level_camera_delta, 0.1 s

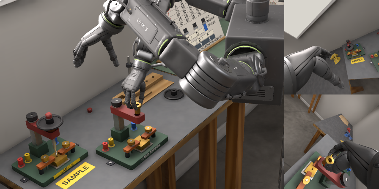R -71 815 1349, 0 100 0, -61 0 -79, 23, tips 13 21 104, 21 56 105, 5 57 105, -9 36 47, -18 35 43. L -152 538 1118, 0 100 0, 97 0 -26, 81, tips 13 10 103, 18 -89 104, 3 -90 105, -11 -90 102, -24 -88 86. Base. Camera 1010, -3 50 87, 100 7 0

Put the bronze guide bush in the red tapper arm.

R500503501500500500485t502517495i498491498m500494497r500500500l500500500 L500500500 B500500500
